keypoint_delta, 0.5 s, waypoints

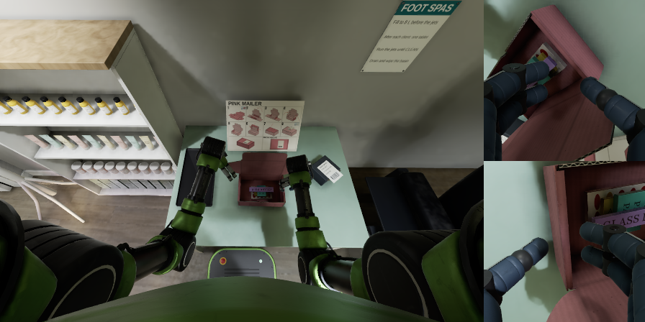R 221 866 345, -26 96 1, -96 -26 2, 28, tips 0 -23 145, 12 22 146, -12 22 146. L -60 798 386, 36 91 -21, -55 39 74, 28, tips 0 23 145, 12 -22 146, -12 -22 147. Base. Head 0 60. Camera 976, 0 87 50, 100 0 0

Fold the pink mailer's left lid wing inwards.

R486558502509500498517508498t500500500i500500500m500499500 L415555577549480483571451523t500500500i500500500m500500500 B500500500
